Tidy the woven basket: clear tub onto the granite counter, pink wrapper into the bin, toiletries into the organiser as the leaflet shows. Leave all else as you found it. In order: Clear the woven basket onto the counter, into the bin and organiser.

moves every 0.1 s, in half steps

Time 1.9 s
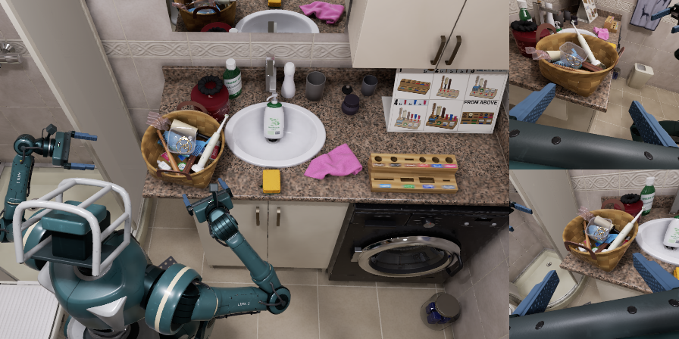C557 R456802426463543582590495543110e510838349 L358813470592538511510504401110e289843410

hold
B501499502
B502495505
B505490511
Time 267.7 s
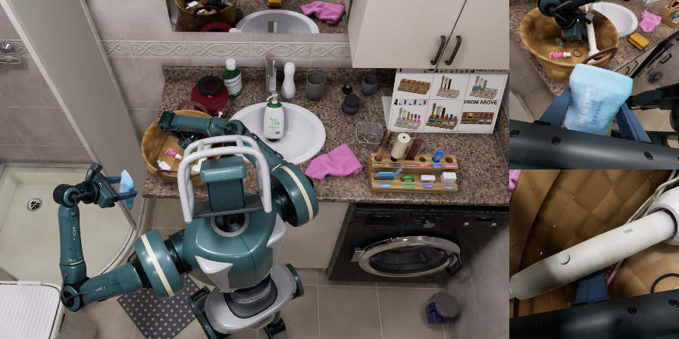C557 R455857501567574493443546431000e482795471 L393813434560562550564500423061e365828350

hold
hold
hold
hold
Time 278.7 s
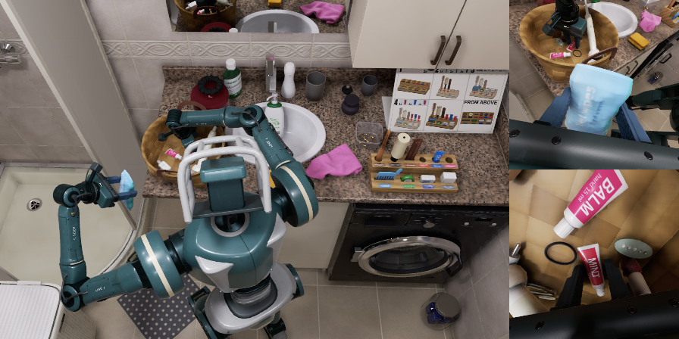C557 R438861505520598509459500591032e496787481 L393813434560562550564500423061e365828350

R500500500
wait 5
R500500500500500500496
hold
R500500500500500500496
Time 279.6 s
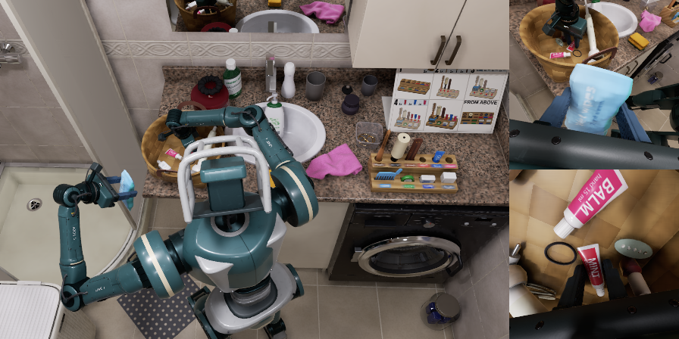C557 R438861505520598509459500591024e496787481 L393813434560562550564500423061e365828350

hold
R502500500500500500496
hold
R500500500
hold
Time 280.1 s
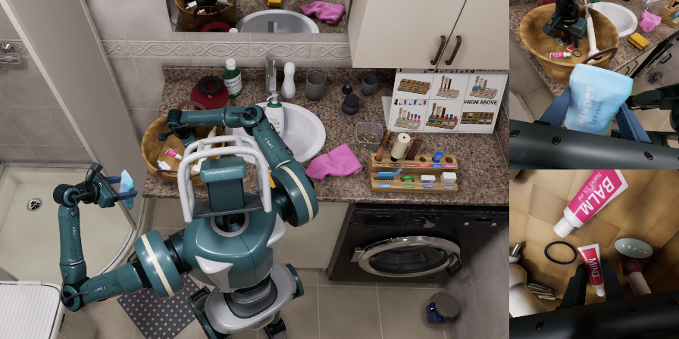C557 R438861505520598509459500591023e497787481 L393813434560562550564500423061e365828350

R502492498500500500496
R506472499
R506450499
R502434498
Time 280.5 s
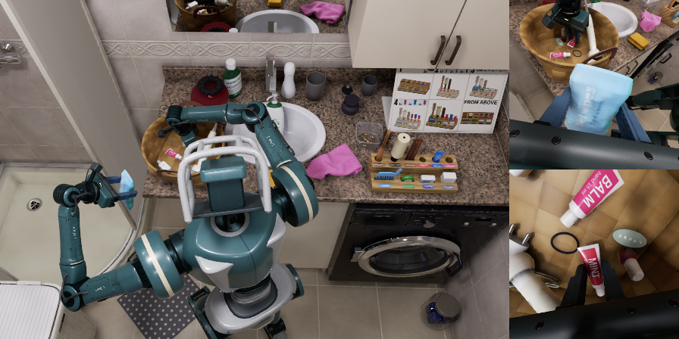C557 R439854505520598509459500591023e498784482 L393813434560562550564500423061e365828350

R500420500
R500408498
R502404496500500502500
R504408496500502504500
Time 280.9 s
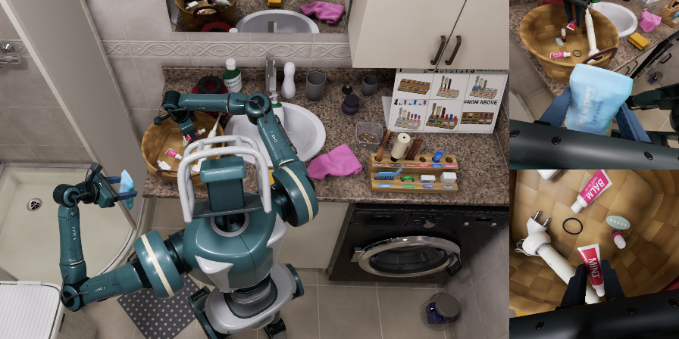C557 R439834504518598509459499591023e501774482 L393813434560562550564500423061e365828350

R509426493500510514500
R511448489503522529500
R516464488502530538500
R518470486501532542500
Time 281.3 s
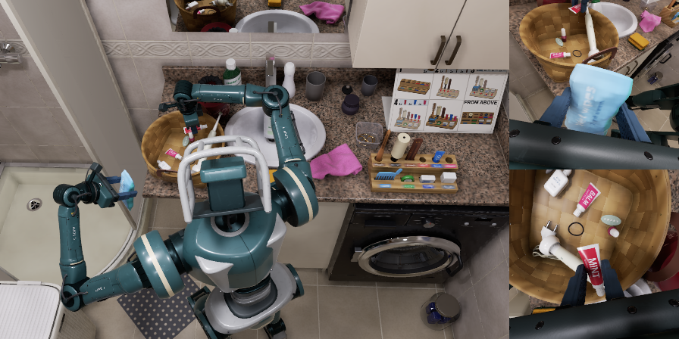C557 R441824502498600509476490597023e514769485 L393813434560562550564500423061e365828350

R518472486501530542500
R518472486501530542500
R518470488501530542500
R518470488501532542500
